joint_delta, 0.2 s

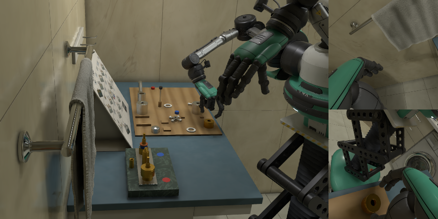R joints 76 110 -86 125 123 -79 -109, 236 -359 72, 0 0 -100, -41 91 0, 56, tips 15 11 124, 24 82 125, 7 82 125, -10 40 66, -21 39 59. L joints 99 40 -46 93 62 -108 37, 560 206 402, 0 0 -100, -100 0 0, 96, tips 15 12 123, 21 -106 124, 4 -106 125, -13 -107 122, -28 -104 102. Torso joints 212. Base. Camera 1053 780 669, -43 -81 -39, -89 45 5

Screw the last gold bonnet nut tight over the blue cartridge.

R491491487493491518492499t500500500i500500500m500500500r500500500l500500500 B500500500
